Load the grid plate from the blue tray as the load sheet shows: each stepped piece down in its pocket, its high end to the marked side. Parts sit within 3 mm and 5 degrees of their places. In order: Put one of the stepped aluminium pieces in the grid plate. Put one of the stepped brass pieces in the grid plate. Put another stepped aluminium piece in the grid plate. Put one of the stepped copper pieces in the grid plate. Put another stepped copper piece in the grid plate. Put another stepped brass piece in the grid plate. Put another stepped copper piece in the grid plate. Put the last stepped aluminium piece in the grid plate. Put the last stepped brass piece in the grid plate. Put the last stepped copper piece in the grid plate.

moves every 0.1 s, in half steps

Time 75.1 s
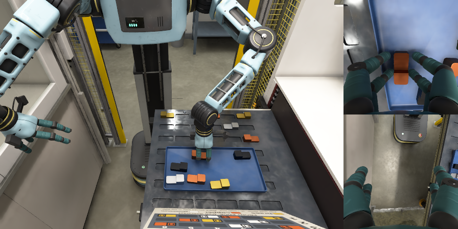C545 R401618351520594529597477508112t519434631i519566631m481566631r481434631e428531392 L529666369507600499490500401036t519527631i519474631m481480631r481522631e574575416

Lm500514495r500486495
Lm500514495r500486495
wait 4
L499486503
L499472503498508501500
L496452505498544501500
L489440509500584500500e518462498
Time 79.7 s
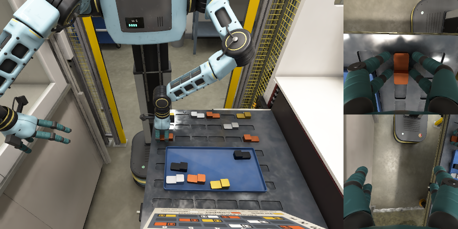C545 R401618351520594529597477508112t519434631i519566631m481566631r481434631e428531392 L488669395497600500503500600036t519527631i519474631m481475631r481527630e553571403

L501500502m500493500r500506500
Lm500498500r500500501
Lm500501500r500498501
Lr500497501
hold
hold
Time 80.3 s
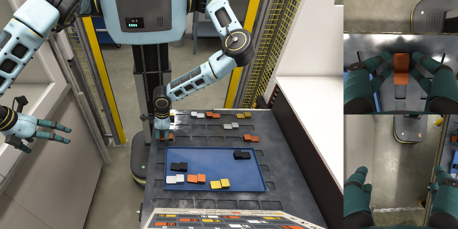C545 R401618351520594529597477508112t519434631i519566631m481566631r481434631e428531392 L488669395497600500503500600036t519527631i519474631m481473631r481528631e553571403

L501482502
L502464499
L504442481
L509430456
L516440422501500502500
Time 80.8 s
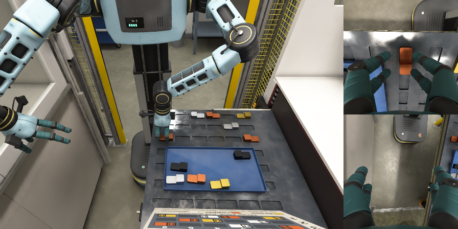C545 R401618351520594529597477508112t519434631i519566631m481566631r481434631e428531392 L488662392497600500503500600036t519527631i519474631m481473631r481527631e555567402

L520458393
L525478375499498503500
L525488368499498503500
L526494365
L527498367499498503500
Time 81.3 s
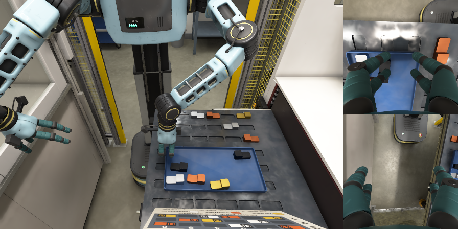C545 R401618351520594529597477508112t519434631i519566631m481566631r481434631e428531392 L493656368495600501502499600036t519527631i519474631m481473631r481527631e554564401

L526502372
L523508384497498502500
L519516406497498502500
L514522431
L509518460
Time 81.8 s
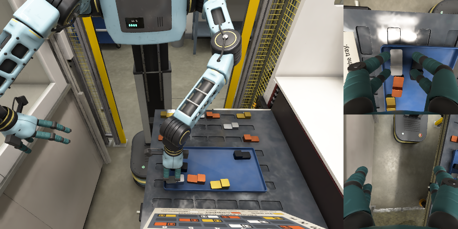C545 R401619351520594529597477508112t519434631i519566631m481566631r481434631e428531392 L497659344493600502501498600036t519527631i519474631m481473631r481527631e542570400

hold
hold
hold
hold
hold
hold
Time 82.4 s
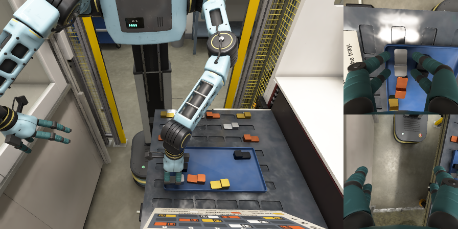C545 R401618351520594529597477508112t519434631i519566631m481566631r481434631e428531392 L497660343493600500501500600036t519527631i519474631m481473631r481527631e539571400

L501516502
L502530503498498501500
L501538504
L501530504
L501518504
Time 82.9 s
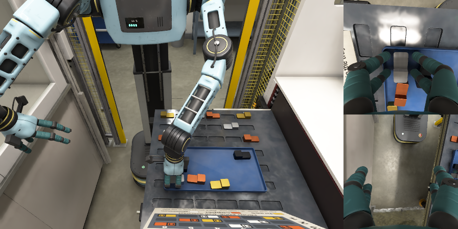C545 R401618351520594529597477508112t519434631i519566631m481566631r481434631e428531392 L497665343493600500500500600036t519527631i519474631m481473631r481527631e537575402

L502508503
hold
hold
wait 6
Lm500507501r500492501
Lm500515496r500485496
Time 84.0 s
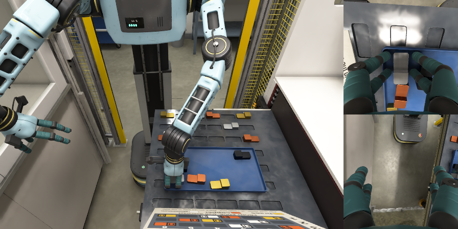C545 R401618351520594529597477508112t519434631i519566631m481566631r481434631e428531392 L497666343493600500500500600036t519527631i519474631m481476631r481524632e536575402

Lm500515496r500485496
Lm500514495r500486495
Lm500514495r500486495
hold
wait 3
L502480503
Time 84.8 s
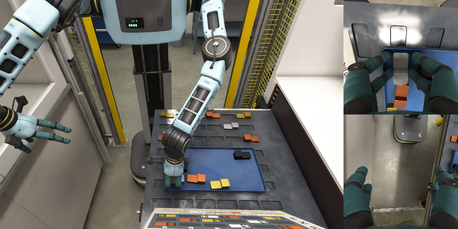C545 R401618351520594529597477508112t519434631i519566631m481566631r481434631e428531392 L497666343493600500500500600036t519527631i519474631m481480630r481520631e536575402

L504462507
L517440518
L532428534501502497500
L554436560501502494500
L573454581e615444517
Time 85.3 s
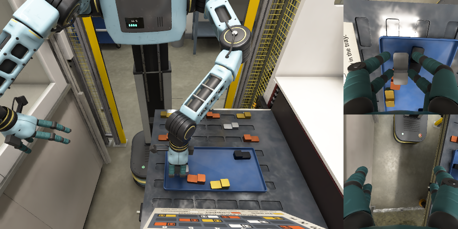C545 R401619351520594529597477508112t519434631i519566631m481566631r481434631e428531392 L503655348495600499501501600036t519527631i519474631m481480630r481520631e549567401

L586476597502502496500
L593488604502502496500
L594496605504502495500
L594498605504502495500
L593500604503502493500
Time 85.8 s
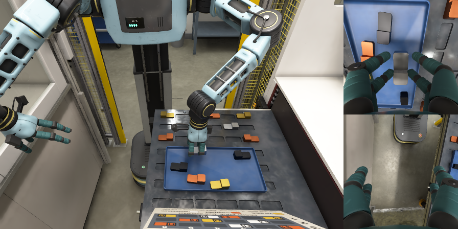C545 R401618351520594529597477508112t519434631i519566631m481566631r481434631e428531392 L521653368498600499502501600036t519527631i519474631m481480630r481520631e572559409

L593500604
L593502604503500493500
L592508602
L583522596503502493500
L573538584e547512567
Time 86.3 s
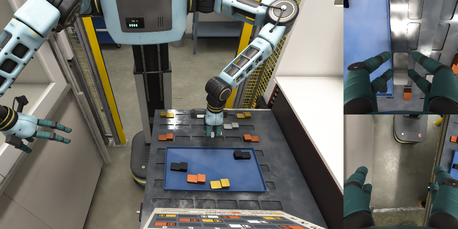C545 R401618351520594529597477508112t519434631i519566631m481566631r481434631e428532392 L540655387501600499503501600036t519527631i519474631m481480630r481520631e589557424

L550550558e522526541
L528554534e506526516
L511540517
hold
hold
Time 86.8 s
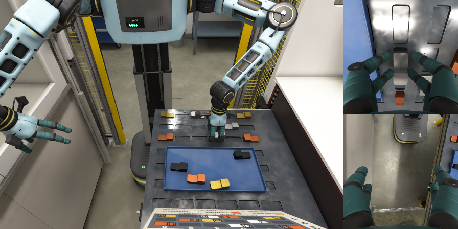C545 R401619351520594529597477508112t519434631i519566631m481566631r481434631e428531392 L545663393502600500504500600036t519527631i519474631m481480630r481520631e591560429

L499500503
hold
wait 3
L497498499
hold
hold
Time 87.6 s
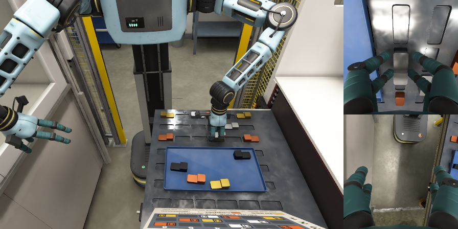C545 R401618351520594529597477508112t519434631i519566631m481566631r481434631e428531392 L545663393502600500504500600036t519527631i519474631m481480630r481520631e591561429

hold
L498510501
L498520501
L498526501
L498524501
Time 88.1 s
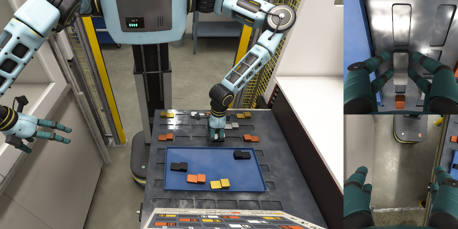C545 R401618351520594529597477508112t519434631i519566631m481566631r481434631e428531392 L545667393502600500504500600036t519527631i519474631m481480630r481520631e590562428

L499520503
L499516503
L501510502
hold
hold
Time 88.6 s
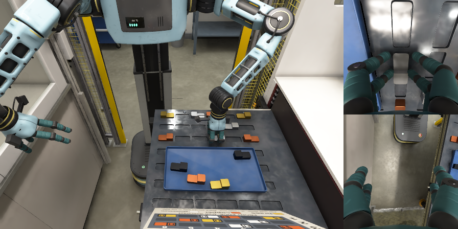C545 R401618351520594529597477508112t519434631i519566631m481566631r481434631e428531392 L545669393502600500504500600036t519527631i519474631m481480630r481520631e589563427

hold
Lm500491500r500509500
hold
Lm500491500r500509500
Lr500505500
Lm500500501r500500501
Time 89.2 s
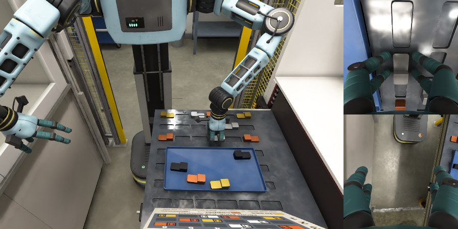C545 R401618351520594529597477508112t519434631i519566631m481566631r481434631e428531392 L545670392502600500504500600036t519527631i519474631m481471630r481529631e589564427

hold
Lm500502501r500498500
hold
Lr500499500
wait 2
L499480503
L499460498
L497438478
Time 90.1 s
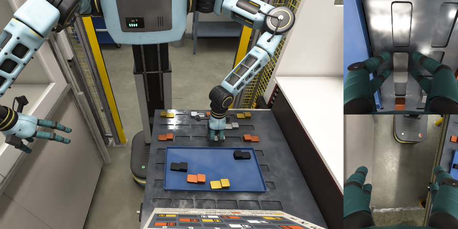C545 R401618351520594529597477508112t519434631i519566631m481566631r481434631e428531392 L545668393502600500504500600036t519527631i519474631m481473631r481527631e590562428

L491428451499498503500
L488438414501496504500
L484456386502494506500
L481476366500494507500
L479488360499494506500
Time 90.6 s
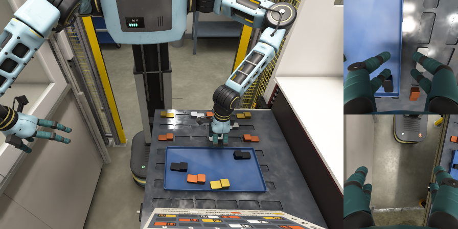C545 R401618351519594529597477508112t519434631i519566631m481566631r481434631e428531392 L543657376499600501501499600036t519527631i519474631m481473631r481527631e586559422

L478494359499494506500
L480498357497494507500
L480500362497494507500
L482506375496494505500
L485514397496496505500
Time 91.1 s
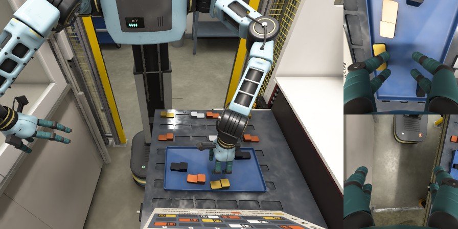C545 R401618351519594528597477508112t519434631i519566631m481566631r481434631e428531392 L539657347495600502497498600036t519527631i519474631m481473631r481527631e569565409

L489522426495496503500
L494520458497498502500
hold
hold
L501500502
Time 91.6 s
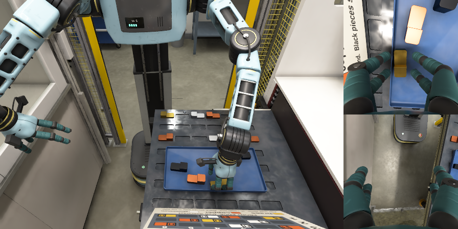C545 R401618351520594529597477508112t519434631i519566631m481566631r481434631e428531392 L537660337493600501495499600036t519527631i519474631m481473631r481527631e557571404

hold
hold
L501512504499498498500
L499524506
L499530506
